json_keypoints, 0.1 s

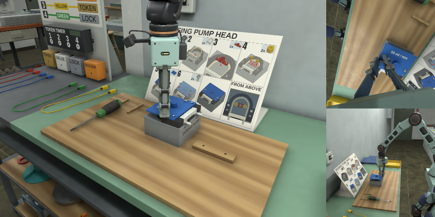R 510 -66 918, 1 0 -100, 78 62 1, 16. Base. Camera 65 -375 1191, 73 51 -45, 57 -82 0
{"arm": {"points": [509.1, -65.9, 1037.7, 496.3, -77.2, 917.6, 524.1, -55.1, 917.8]}, "base": [0.0, 0.0, 0.000]}

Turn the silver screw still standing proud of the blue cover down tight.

{"arm": {"points": [507.8, -67.9, 1036.7, 499.8, -83.7, 916.7, 517.2, -52.8, 916.7]}, "base": [-0.1, 0.2, 0.000]}
